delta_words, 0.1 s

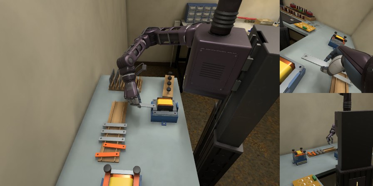R 3 528 527, 35 94 -6, -8 -3 -100, 6, tips 13 27 104, 13 55 105, 6 37 53, -9 35 47, -18 35 43. Base. Camera 662, 0 66 75, 100 -1 0

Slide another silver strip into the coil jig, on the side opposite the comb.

R right 41 down 17 away 1 tipright 3 close 6t501513496i502485495m500500500r500500500l500500500 B500500500
